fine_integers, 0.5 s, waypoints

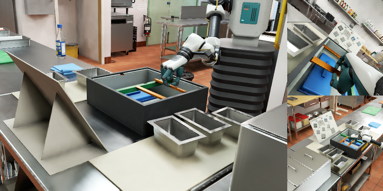R 636 -271 1015, 20 -11 -97, 83 -51 23, 6, tips 17 32 106, 18 61 108, 7 45 63, -10 43 56, -22 42 51. Base. Camera 1735 -13 1395, -89 -30 -35, -33 94 4
63614,-27053,101473,25682,14337,1780,575,1702,3195,10639,1811,6053,10848,654,4487,6297,-1025,4299,5583,-2192,4185,5054,0,0,0

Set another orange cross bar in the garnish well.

63612,-26790,101028,25846,14362,2263,0,1687,3884,10241,1994,5051,10327,654,4489,6288,-1039,4326,5575,-2135,4144,5083,-3,-8,-1
